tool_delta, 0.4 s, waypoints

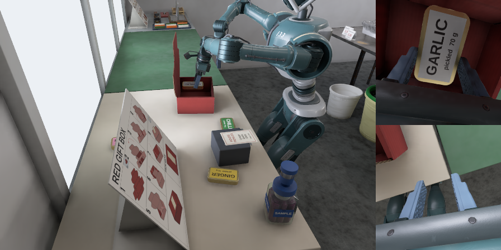R 163 541 1442, 0 100 0, 1 0 100, 40. L 30 567 1255, -27 96 0, 2 0 100, 62. Base. Camera 678, -1 55 84, 100 2 0

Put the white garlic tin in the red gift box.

R500500500 L484501567500500500486 B500500500
